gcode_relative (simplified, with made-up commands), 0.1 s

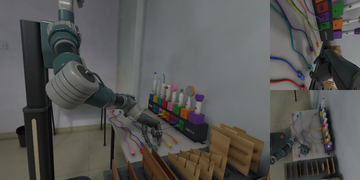R 440 -354 22, 0 -62 -79, 100 0 0, 16, tips 15 25 124, 15 69 126, 6 43 74, -10 40 66, -22 39 60. Base. Camera 153 -820 355, 35 92 -17, 94 -34 6

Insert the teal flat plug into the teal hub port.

G91 G1 X-0.1 Y0.1 Z-2.1 A0.0 B0.0 C0.0 S15.5
